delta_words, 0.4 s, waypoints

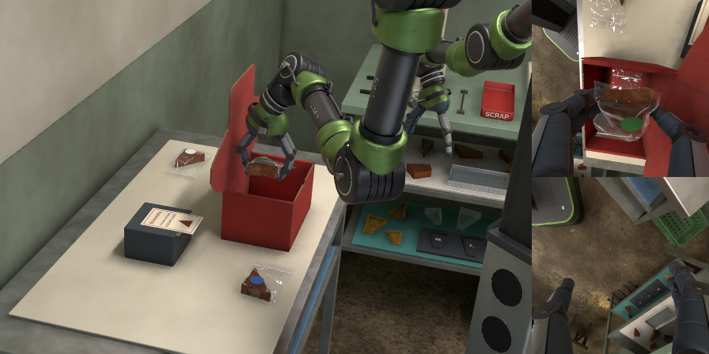R 473 889 2044, 0 100 0, -57 0 82, 126, tips 0 -75 146, 12 74 147, -12 74 147. L 55 824 1680, 6 100 -2, -97 7 23, 54, tips 0 40 146, 12 -31 147, -12 -31 147. Base. Camera 1849, 3 45 89, 100 -6 0

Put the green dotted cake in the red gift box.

R right 0 tipaway 0 L right 2 down 9 away 34 tipaway 1 cw 2 tipleft 3 close 15t500497500i500503499m500503499 B500500500
